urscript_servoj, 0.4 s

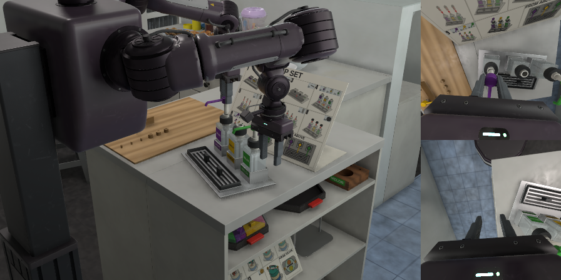R joints 101 32 -119 97 -66 6 156, 491 -156 159, 0 0 -100, 4 100 0, 40. L joints 100 12 -125 51 -70 28 -67, 637 169 204, 0 0 -100, -31 -95 0, 26. Torso joints 817. Base. Camera -426 -934 783, 60 67 -43, 74 -67 -1
servoj([1.7573, 0.5643, -2.0716, 1.6854, -1.1542, 0.1055, 2.7150]) # right
rq_move(161) # right
servoj([1.7468, 0.2046, -2.1741, 0.8861, -1.2228, 0.4814, -1.1715]) # left
rq_move(194) # left
set_torso([0.817])
set_base([0.000, 0.000, 0.0000])

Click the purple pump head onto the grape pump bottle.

servoj([1.7234, 0.2018, -2.1766, 0.8765, -1.2032, 0.4701, -1.1681]) # left
rq_move(255) # left
set_base([0.000, 0.000, 0.0002])
